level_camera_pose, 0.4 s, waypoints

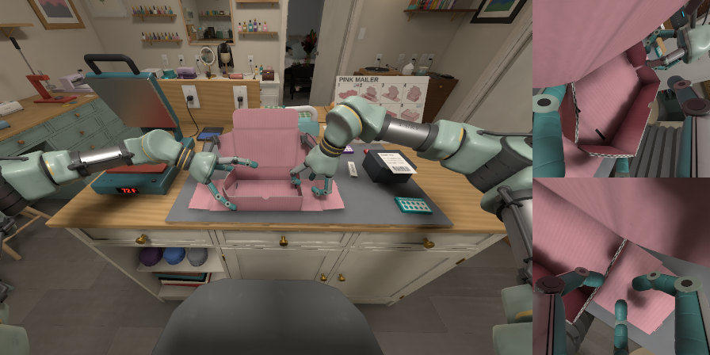R 133 388 409, -19 97 16, 98 18 5, 39, tips 0 -34 135, 22 12 132, -21 12 132. L -79 368 403, 85 53 5, 53 -85 -6, 142, tips 0 79 147, 73 -32 146, -71 -38 146. Base. Head 1 41. Camera 1310, 0 66 75, 100 0 0
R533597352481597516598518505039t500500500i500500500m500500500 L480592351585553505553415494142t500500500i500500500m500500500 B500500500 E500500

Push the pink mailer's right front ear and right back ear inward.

R553597352459591501591541500025t500509496i494496497m505497497 L480592351585553505553416494129i448498504m552505503
